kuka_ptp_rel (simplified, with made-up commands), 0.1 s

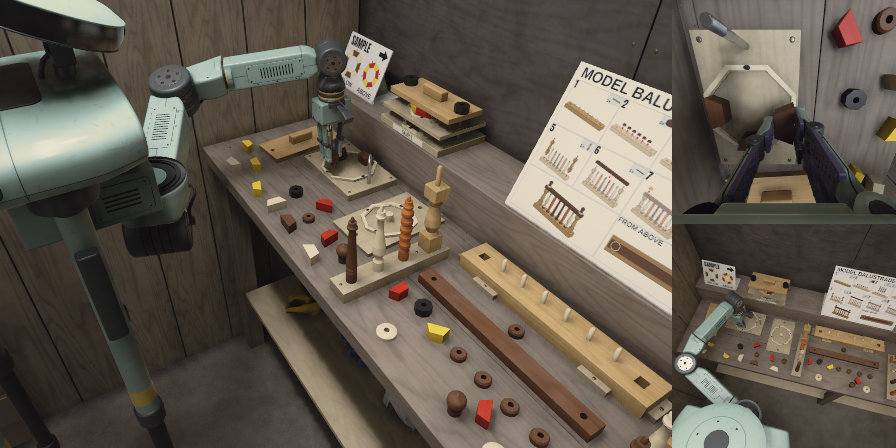R joints -71 106 83 91 73 96 68, 717 207 84, 0 0 -100, -100 0 0, 23. Torso joints 618. Base. Camera 113 -821 763, 41 68 -61, 86 -51 0

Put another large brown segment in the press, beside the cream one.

PTP_REL {A1 -0.06, A2 -0.21, A3 0.20, A4 0.24, A5 0.20, A6 -0.25, A7 -0.09}
GRIP(0.0)
